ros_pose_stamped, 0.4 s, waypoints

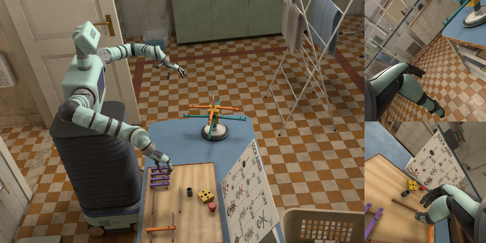R 442 -574 171, -4 -11 -99, 93 -37 0, 20, tips 13 23 104, 20 55 105, 5 56 105. L 505 241 150, 0 0 -100, -100 0 0, 81, tips 13 10 103, 18 -89 104, 3 -90 105. Base. Camera 598 -1637 1256, -4 79 -61, 99 -3 -10
right_pose: {position: {x: 0.4417, y: -0.5740, z: 0.1706}, orientation: {x: 0.826, y: 0.561, z: -0.048, w: 0.032}}
right_gripper: {position: 0.0201}
right_thumb: {thumb_x: 0.0130, thumb_y: 0.0229, thumb_z: 0.1044}
right_index: {index_x: 0.0198, index_y: 0.0554, index_z: 0.1049}
right_middle: {middle_x: 0.0053, middle_y: 0.0559, middle_z: 0.1054}
left_pose: {position: {x: 0.5053, y: 0.2406, z: 0.1503}, orientation: {x: 0.707, y: -0.707, z: -0.001, w: 0.001}}
left_gripper: {position: 0.0806}
left_thumb: {thumb_x: 0.0127, thumb_y: 0.0103, thumb_z: 0.1033}
left_index: {index_x: 0.0178, index_y: -0.0890, index_z: 0.1043}
left_middle: {middle_x: 0.0035, middle_y: -0.0895, middle_z: 0.1052}
base: {forward: 0.0000, left: 0.0000, turn_left: 0.000}

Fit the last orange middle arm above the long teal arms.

right_pose: {position: {x: 0.4232, y: -0.6392, z: 0.1335}, orientation: {x: 0.920, y: 0.391, z: -0.035, w: 0.014}}
right_thumb: {thumb_x: 0.0131, thumb_y: 0.0229, thumb_z: 0.1043}
right_index: {index_x: 0.0198, index_y: 0.0546, index_z: 0.1049}
right_middle: {middle_x: 0.0046, middle_y: 0.0553, middle_z: 0.1054}
left_pose: {position: {x: 0.5054, y: 0.2410, z: 0.1500}, orientation: {x: 0.707, y: -0.707, z: -0.001, w: 0.001}}
base: {forward: 0.0000, left: 0.0001, turn_left: -0.001}
